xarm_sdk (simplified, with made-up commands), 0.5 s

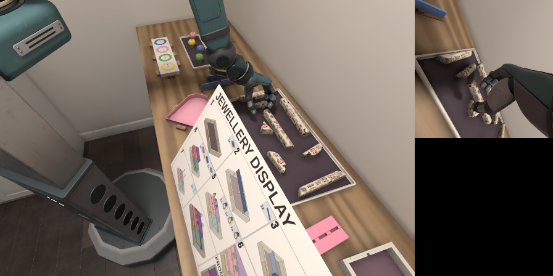R 293 -550 932, -22 -31 -92, 76 -65 4, 41, tips 15 19 124, 21 74 125, 4 75 125. Base. Camera -206 -545 1396, 56 21 -80, 32 -95 -2
arm.set_servo_cartesian([292.6, -549.8, 931.9, 177.8, 22.3, 48.2])
arm.set_gripper_position(362)
arm.move_thumb(14.9, 18.8, 124.3)
arm.move_index(21.1, 74.4, 125.2)
arm.move_middle(4.2, 74.9, 124.9)
base.move(0.0, 0.0, 0.0)

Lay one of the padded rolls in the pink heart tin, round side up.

arm.set_servo_cartesian([269.1, -563.7, 932.1, 178.8, 22.3, 46.6])
arm.set_gripper_position(358)
arm.move_thumb(14.7, 19.2, 123.7)
arm.move_index(21.1, 74.6, 125.2)
arm.move_middle(4.1, 75.0, 124.9)
base.move(-0.3, 0.0, 0.0)
